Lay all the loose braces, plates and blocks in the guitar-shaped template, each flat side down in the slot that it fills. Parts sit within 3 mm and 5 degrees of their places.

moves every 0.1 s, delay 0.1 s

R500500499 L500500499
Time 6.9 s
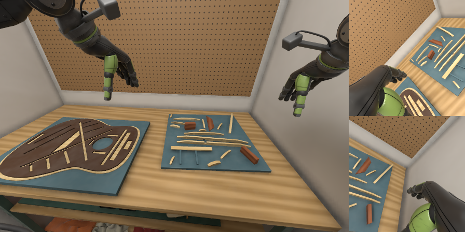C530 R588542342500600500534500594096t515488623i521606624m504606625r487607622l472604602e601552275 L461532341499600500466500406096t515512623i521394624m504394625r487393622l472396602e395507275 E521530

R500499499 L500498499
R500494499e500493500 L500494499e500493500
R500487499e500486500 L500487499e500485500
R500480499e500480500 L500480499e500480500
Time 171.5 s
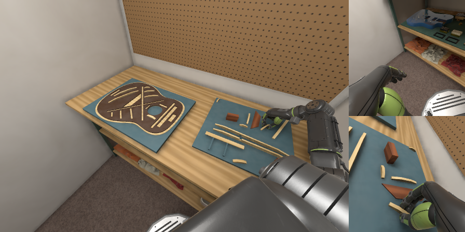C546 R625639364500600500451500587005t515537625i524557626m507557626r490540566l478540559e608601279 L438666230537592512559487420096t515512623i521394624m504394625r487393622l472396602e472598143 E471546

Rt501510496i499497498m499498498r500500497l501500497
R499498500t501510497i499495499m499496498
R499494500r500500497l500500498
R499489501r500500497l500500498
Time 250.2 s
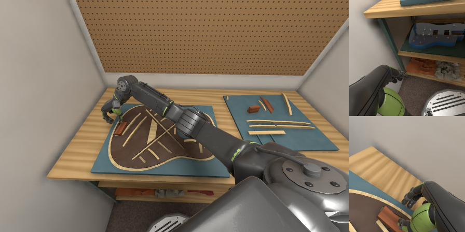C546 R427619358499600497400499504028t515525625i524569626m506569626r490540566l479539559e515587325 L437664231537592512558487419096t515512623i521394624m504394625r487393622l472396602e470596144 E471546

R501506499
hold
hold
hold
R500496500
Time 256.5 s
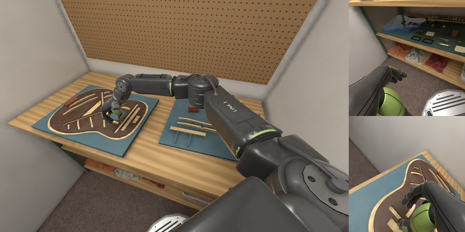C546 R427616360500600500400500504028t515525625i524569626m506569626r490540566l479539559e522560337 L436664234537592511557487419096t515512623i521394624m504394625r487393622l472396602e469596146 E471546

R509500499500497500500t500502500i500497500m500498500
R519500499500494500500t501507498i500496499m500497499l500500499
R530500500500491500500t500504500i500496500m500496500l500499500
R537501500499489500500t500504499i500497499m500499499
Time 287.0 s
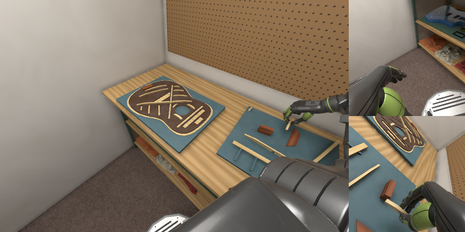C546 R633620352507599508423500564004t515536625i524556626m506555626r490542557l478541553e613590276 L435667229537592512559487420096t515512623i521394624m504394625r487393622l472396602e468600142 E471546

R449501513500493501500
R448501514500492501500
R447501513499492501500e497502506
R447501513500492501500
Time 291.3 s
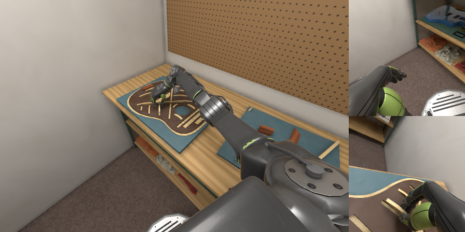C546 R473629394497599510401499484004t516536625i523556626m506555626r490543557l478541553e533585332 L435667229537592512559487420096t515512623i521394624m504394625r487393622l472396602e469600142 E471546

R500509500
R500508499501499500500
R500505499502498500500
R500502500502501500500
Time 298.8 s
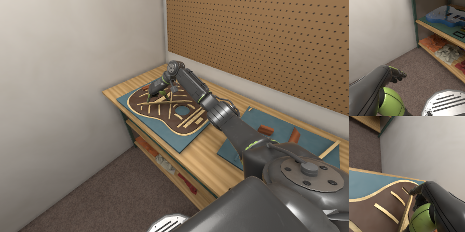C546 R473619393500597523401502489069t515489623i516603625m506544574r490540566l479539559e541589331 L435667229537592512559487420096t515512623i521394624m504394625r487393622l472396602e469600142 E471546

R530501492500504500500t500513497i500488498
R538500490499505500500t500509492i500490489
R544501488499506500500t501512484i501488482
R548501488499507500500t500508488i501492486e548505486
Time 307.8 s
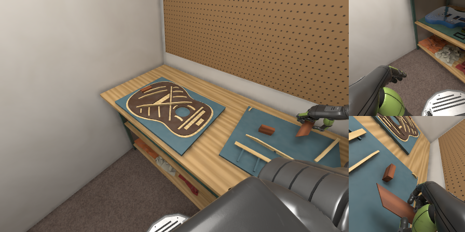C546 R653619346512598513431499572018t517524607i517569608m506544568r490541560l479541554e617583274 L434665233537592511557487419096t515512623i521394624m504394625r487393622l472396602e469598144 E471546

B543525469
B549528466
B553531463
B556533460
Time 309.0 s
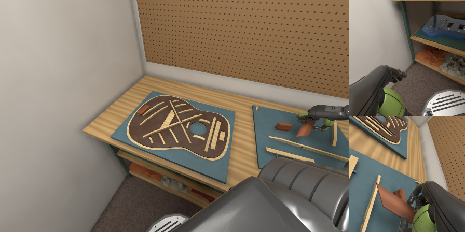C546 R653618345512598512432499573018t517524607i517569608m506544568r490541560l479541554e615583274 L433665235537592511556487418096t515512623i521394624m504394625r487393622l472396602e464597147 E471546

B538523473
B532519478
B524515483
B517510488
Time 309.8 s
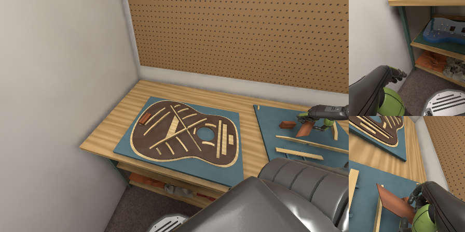C546 R654616351512598513429499571018t517524607i517569608m506544568r490541560l479541554e618580278 L438662233537592512559487420096t515512623i521394624m504394625r487393622l472396602e472595146 E471546

hold
hold
R489499501500499500500
R480499502499498500500
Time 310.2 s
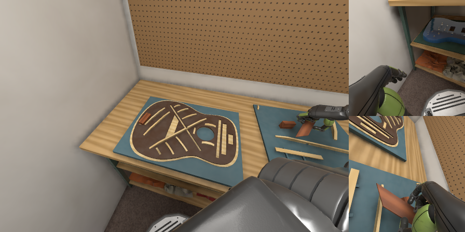C546 R654616347512598513430499571018t517524607i517569608m506544568r490541560l479541554e618581275 L437663231537592512558487420096t515512623i521394624m504394625r487393622l472396602e471595144 E471546

R469499503499497501500
R459499504499496501500
R452500505499495501500
R448501506498495502500
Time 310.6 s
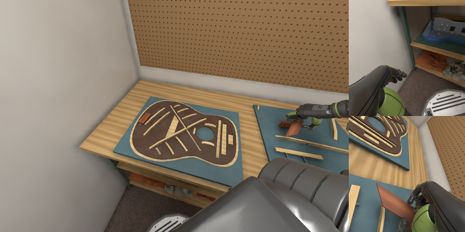C546 R637616349511599512425500567018t517524607i517569608m506544568r490541560l479541554e615588270 L437663231537592512558487420096t515512623i521394624m504394625r487393622l472396602e471595144 E471546

R446501506498495502500t499502499i501496498
R446501506499495502500
R446501506499495502500t499503499i501495498m500500499r499501499l500500499
R446501506498495502500m500501498r499501498e497505501
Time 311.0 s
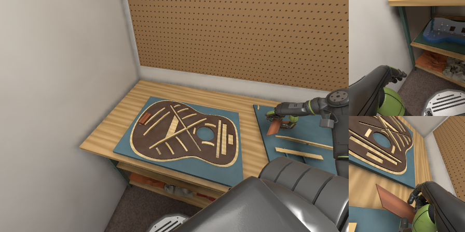C546 R617616352508599510421500562018t517524607i517569608m506544568r490541560l479541554e613593269 L437663231537592512558487420096t515512623i521394624m504394625r487393622l472396602e471595144 E471546

R446501506498495502500l500500499
R446501506498495502500m500500498l500500499
R446501506498494502500m500500499r500500499
R447501507499494501500
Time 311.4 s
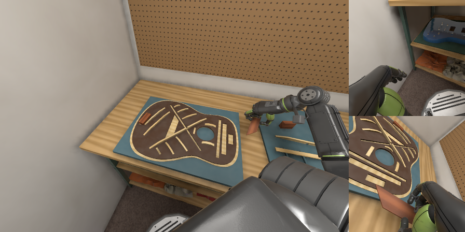C546 R594616354505600508417500555018t516524607i517569608m506544565r490542558l478541553e612594271 L437663231537592512558487420096t515512623i521394624m504394625r487393622l472396602e471595144 E471546

R447501506499495501500
R447501506498495502500
R447501506498495502500
R447501507498495501500
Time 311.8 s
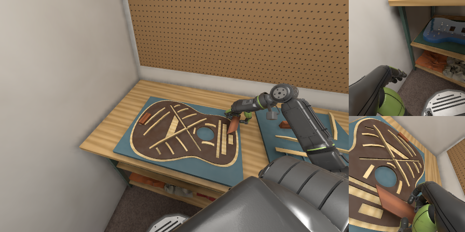C546 R571616357503600505412500548018t516524607i517569608m506544565r490542558l478541553e611594277 L437663231537592512558487420096t515512623i521394624m504394625r487393622l472396602e471595144 E471546

R447501507499495501500
R447501506499495502500
R447501506498495502500
R448501507498495501500
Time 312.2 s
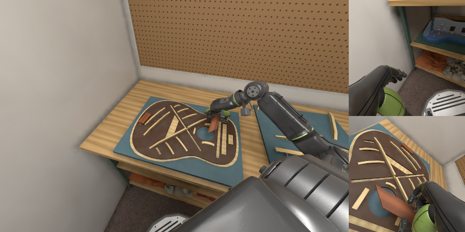C546 R547616359502600503409501541018t516524607i517569608m506544565r490542558l478541553e610589289 L437663231537592512558487420096t515512623i521394624m504394625r487393622l472396602e471595144 E471546

R448501508499495501500
R448501508499496502500
R448501508499496502500
R447502508499495502500
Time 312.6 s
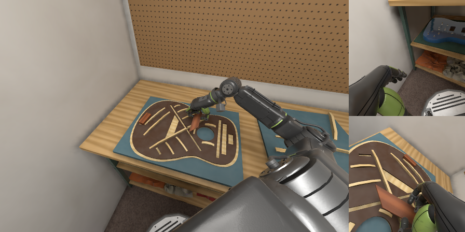C546 R525616362501600500406501534018t516524607i517569608m506544565r490542558l478541553e602586304 L437663231537592512558487420096t515512623i521394624m504394625r487393622l472396602e471595144 E471546

R447505507498495501500
R450510506498495501500
R461518505499496501500
R474523504
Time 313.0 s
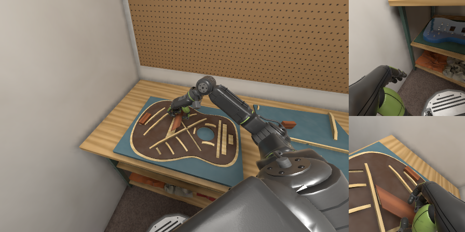C546 R501620365500600497403501526018t516524607i517569608m506544565r490542558l478541553e580596317 L437663231537592512558487420096t515512623i521394624m504394625r487393622l472396602e471595144 E471546

R487522502
R496518500t500503498i500496498
R500511500i500496499
Rt500502499i500497499m500500501r500500501l501500501
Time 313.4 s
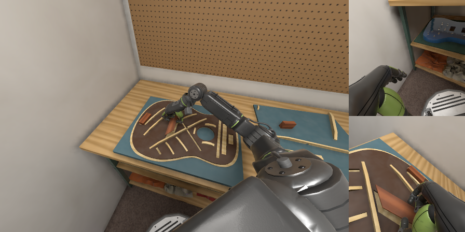C546 R498627365500600497403500526018t516524607i517569608m506544565r490542558l478541553e577599316 L437663231537592512558487420096t515512623i521394624m504394625r487393622l472396602e471595144 E471546

Rm500500502
R500500500500499500500r500500502
Rm500500502l500499501
R500501500
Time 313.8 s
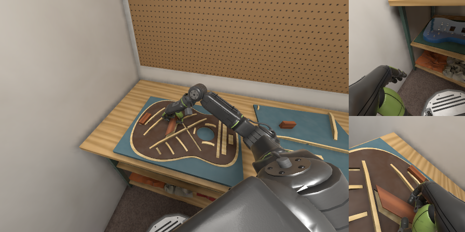C546 R498628365499600497403500525018t516524607i517569608m506544567r490542560l479541554e577599316 L437663231537592512558487420096t515512623i521394624m504394625r487393622l472396602e471595144 E471546

hold
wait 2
R501501499
hold
R500501500
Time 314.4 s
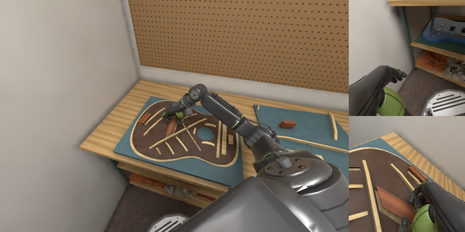C546 R498628365500600497403500525018t516524607i517569608m506544568r490542560l478540554e578599316 L437663231537592512558487420096t515512623i521394624m504394625r487393622l472396602e471595144 E471546

hold
hold
R502504502498503501500
R504507503496505502500
R503510502
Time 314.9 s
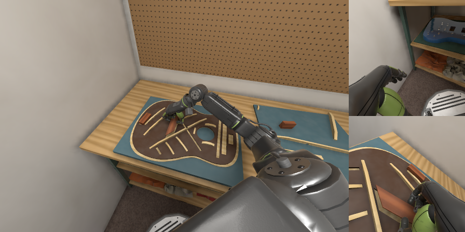C546 R498628368498600495404500527018t516524607i517569608m506544568r490542560l478540554e577598319 L437662233537592512559487420096t515512623i521394624m504394625r487393622l472396602e472595146 E471546

R501511501499501500500
R500509500
R499507500
R499505500
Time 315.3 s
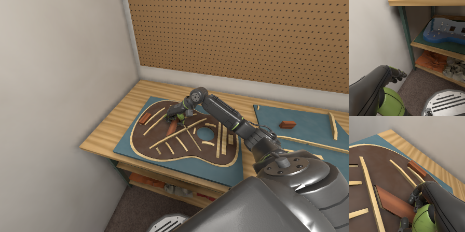C546 R499632366498600494404500529018t516524607i517569608m506544568r490542560l478540554e578600315 L437663231537592512558487420096t515512623i521394624m504394625r487393622l472396602e471595144 E471546

R498504500
R499503500
R500502499
R500502498
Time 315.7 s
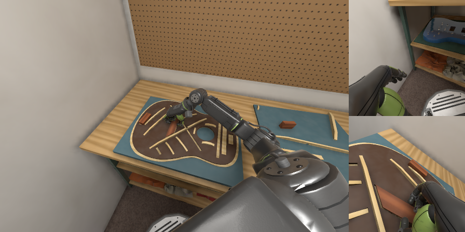C546 R499634366498600494404500529018t516524607i517569608m506544568r490542560l478540554e578601314 L437663231537592512558487420096t515512623i521394624m504394625r487393622l472396602e471595144 E471546

R499501498
R499501498
R499501499
hold
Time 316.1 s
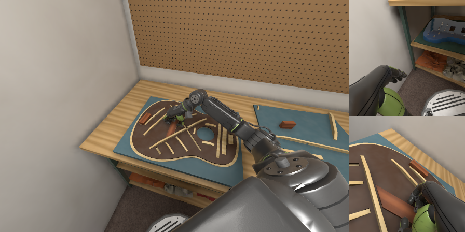C546 R498634365498600494404500529018t516524607i517569608m506544568r490542560l478540554e578601314 L437663231537592512558487420096t515512623i521394624m504394625r487393622l472396602e471595144 E471546

hold
R500498502499499501500
R501495503498499501500
R501498503
R501503501499500500500
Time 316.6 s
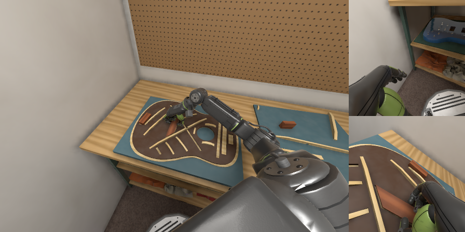C546 R499633366497600492404499528018t516524607i517569608m506544568r490542560l478540554e577600315 L437663231537592512558487420096t515512623i521394624m504394625r487393622l472396602e471595144 E471546

R499505500
R498504500
hold
R500502499
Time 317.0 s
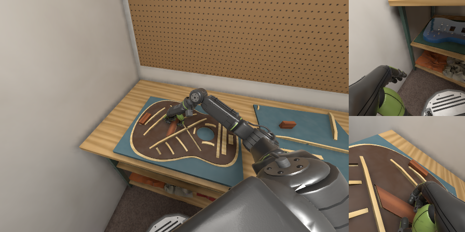C546 R498634366497600491404500528018t516524607i517569608m506544568r490542560l478540554e577601315 L437663231537592512558487420096t515512623i521394624m504394625r487393622l472396602e471595144 E471546

R499502498
R499502497
hold
hold
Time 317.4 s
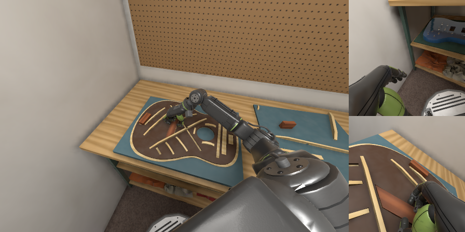C546 R498635365497600491404500528018t517524607i517569608m506544568r490542560l478540554e577601314 L437663231537592512558487420096t515512623i521394624m504394625r487393622l472396602e471595144 E471546

hold
Rt500501499i500498499
Rt499500500i500499500
Rt500498500i500502500
Rt499495501i499505500
Rt499493500i499508500m500500502r500499502l500500501
Rt499495500m500499504r500500502l500500502
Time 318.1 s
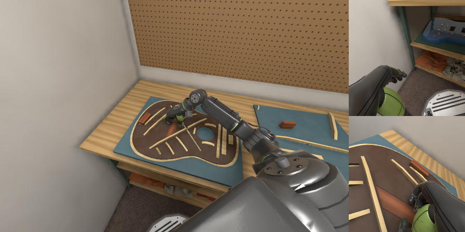C546 R498635365497600491404500528021t516521607i517571608m506544568r490542560l478540554e577601314 L437663231537592512558487420096t515512623i521394624m504394625r487393622l472396602e471595144 E471546

Rt500498499m500499505r500500502l500500503
Rr500500502
R499500500m500500502r500500502
R499499500r500500502l501500502
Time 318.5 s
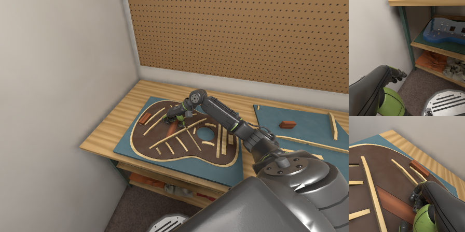C546 R498635365497600491404500528028t516517607i516577608m506543573r490541563l478540557e577601314 L437663231537592512558487420096t515512623i521394624m504394625r487393622l472396602e471595144 E471546

R499495500m500500501r500500502
R500491500
R500491500r500499501l500499501
R500495500
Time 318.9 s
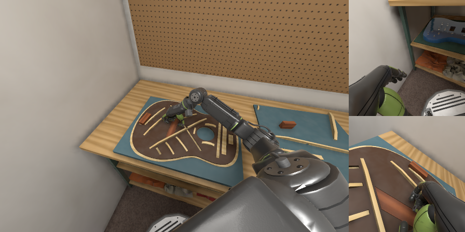C546 R498632365497600491404500529028t516517607i516577608m506543574r490541565l479540559e577600315 L437663231537592512558487420096t515512623i521394624m504394625r487393622l472396602e471595144 E471546

hold
hold
hold
R499492500t501505500i501495500
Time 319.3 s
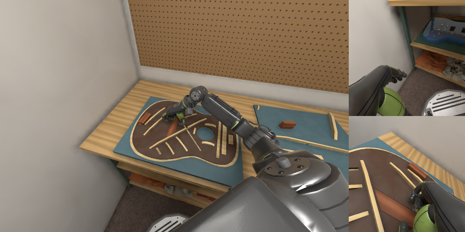C546 R498631365497600491404500528028t516517607i516577608m506543574r490540566l478539560e577600315 L437663231537592512558487420096t515512623i521394624m504394625r487393622l472396602e471595144 E471546

R501482499
R510474497500503500500i501495500
R522473495500506500500t500502500i500497500
R537479496501510499500e531489487
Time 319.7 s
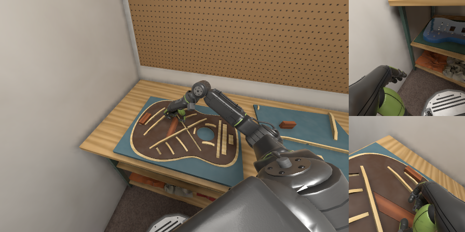C546 R500621367497600492405499531021t517522607i517572608m506543574r490540566l478539560e579597319 L438662233537592512559487420096t515512623i521394624m504394625r487393622l472396602e472595146 E471546

R547488497501513499500t500501500e539487479
R552495501500514499500t500499499i500498499
R553498505500514500500t500501499i501496498m500500498r500500498l501501498
R552500509500513500500t500501500i500499500m500501500r500500501l501500500
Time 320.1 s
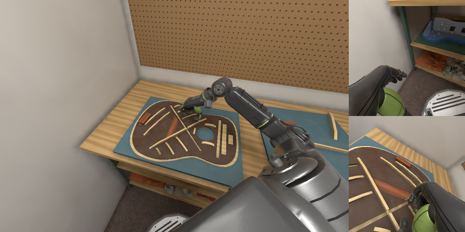C546 R522617365496600494413500549019t517522606i517569607m506543574r490540566l478539560e595591308 L437663231537592512558487420096t515512623i521394624m504394625r487393622l472396602e471595144 E471546

R552501511500513499500i500501501m500500501r500500501
R552501512501513499500l500500501e520490478
R551500512501513499500i500501500e514498478
R552501511500513498500e510503479
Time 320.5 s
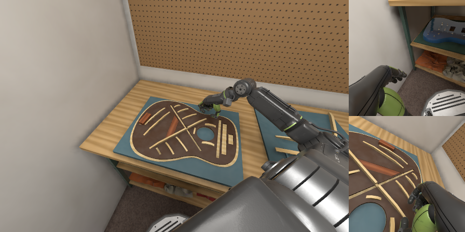C546 R545617369494600496425499566018t517524606i517569608m506543574r490540566l479539560e608584298 L437663231537592512558487420096t515512623i521394624m504394625r487393622l472396602e471595144 E471546

R553501509500514498500
R553501505500514499500
R553501500501514498500
R553501494501515498500
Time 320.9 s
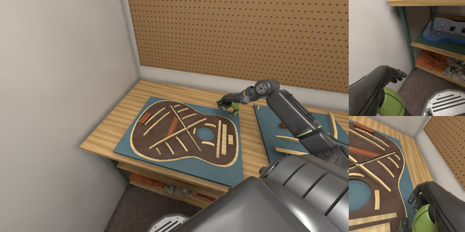C546 R569617372495600497440499580018t517524606i517570608m506543575r490540566l479539560e611587289 L437663231537592512558487420096t515512623i521394624m504394625r487393622l472396602e471595144 E471546

R552501487500515498500
R549501481500515498500
R547502475500515498500
R544502470500515499500
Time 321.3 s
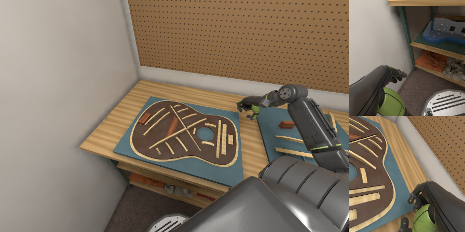C546 R591617366496600500459499591018t517524606i517570608m506543575r490540566l479539560e612592277 L437663231537592512558487420096t515512623i521394624m504394625r487393622l472396602e471595144 E471546

R542502467499514499500
R539501464499514498500e497508465
R538502463499514498500e496506464
R538502462500513499500
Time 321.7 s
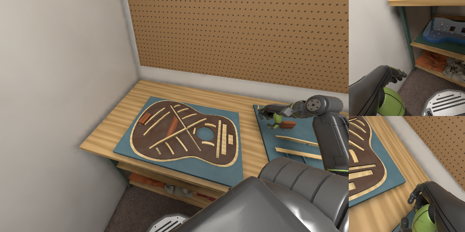C546 R610617351498600500480499598018t517524606i517570608m506543575r490540566l479539560e611597262 L437663231537592512558487420096t515512623i521394624m504394625r487393622l472396602e471595144 E471546

R538502462500513499500
R539501464499513499500
R540502467499514499500
R542505470499514499500
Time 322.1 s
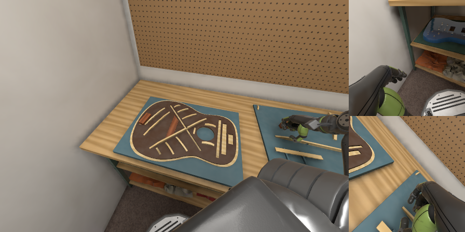C546 R628617335499600501500499600018t517524606i517570608m506543575r490540566l479539560e608599248 L437663231537592512558487420096t515512623i521394624m504394625r487393622l472396602e471595144 E471546

R543509474500514499500
R537515481500512499500
R528521489499509499500
R515521496
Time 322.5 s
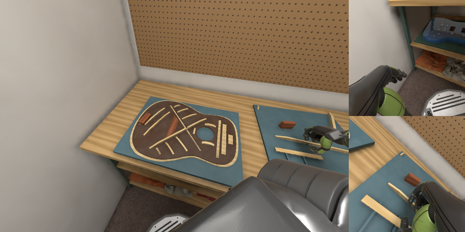C546 R645622324499600501519500598018t517524606i517570608m506543575r490540566l479539560e606600242 L437663231537592512558487420096t515512623i521394624m504394625r487393622l472396602e471595144 E471546

R505517499500501499500
R500510500
hold
hold
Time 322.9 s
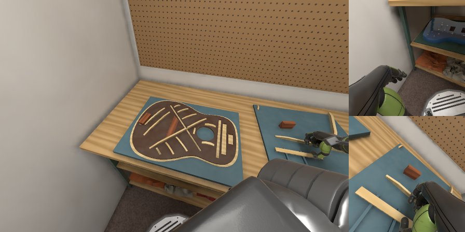C546 R648628323500600500521500598018t517524606i517570608m506543575r490540566l479539560e604602241 L437663231537592512558487420096t515512623i521394624m504394625r487393622l472396602e471595144 E471546

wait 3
R498499501
hold
hold
R499501501
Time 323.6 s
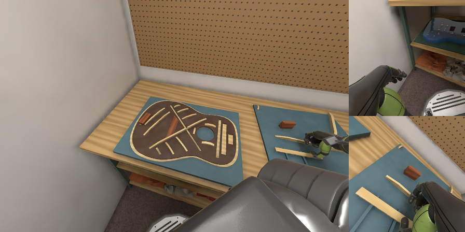C546 R648628323500600500521500598018t517524606i517570608m506543575r490540566l479539560e604602241 L437663231537592512558487420096t515512623i521394624m504394625r487393622l472396602e471595144 E471546

hold
R498501501500501500500
R495505501
R492510501500502500500
R491514501
R492516501499502500500
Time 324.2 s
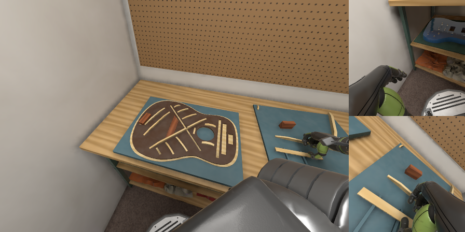C546 R646630324500600500523500597018t517524606i517570608m506543575r490540566l479539560e603603240 L437663231537592512558487420096t515512623i521394624m504394625r487393622l472396602e471595144 E471546

R495517500
R498516500
R499513500
R499510501
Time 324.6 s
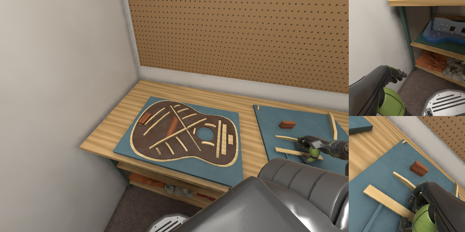C546 R644637323500600499525501597018t517524606i517570608m506543575r490540566l479539560e600606240 L437663231537592512558487420096t515512623i521394624m504394625r487393622l472396602e471595144 E471546

hold
hold
hold
Rt501505500i501495500
hold
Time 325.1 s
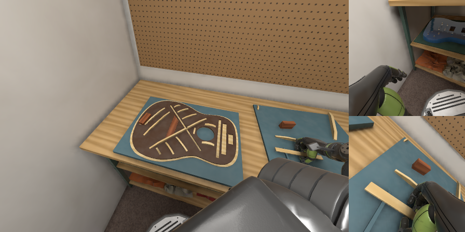C546 R644639324500600499525501597018t517524606i517570608m506543575r490540566l479539560e599607240 L437663231537592512558487420096t515512623i521394624m504394625r487393622l472396602e471595144 E471546

Ri501495500
Rt500502500i500495500
Ri500495500
Rt500502500i500495500
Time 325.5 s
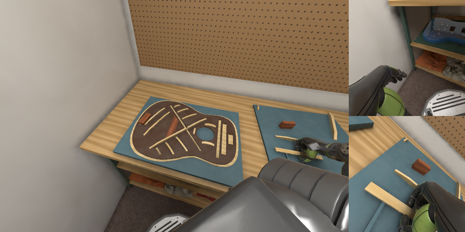C546 R644639323500600499525501597009t517529606i518563608m506543575r490540566l479539560e599607240 L437663231537592512558487420096t515512623i521394624m504394625r487393622l472396602e471595144 E471546

Rt500499500i500499500
R499501500t500502499i500498499m500500498r500500499l500500499
Ri501497498m500500497r500500497l501500497
Rt501504498i501496498m500500497
R499499501t501504499i501495498m500500497r500500497l501500497
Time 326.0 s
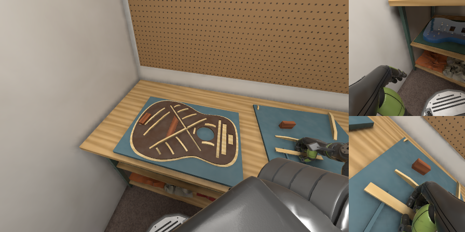C546 R644639323500600499525501597007t517530606i518561608m506543572r490540564l479539558e599607240 L437663231537592512558487420096t515512623i521394624m504394625r487393622l472396602e471595144 E471546

R499496501m500500497r500500497
R499492501m500500497l500500498
R499491501t499503498m500500497r500500497l500500498
R499489501
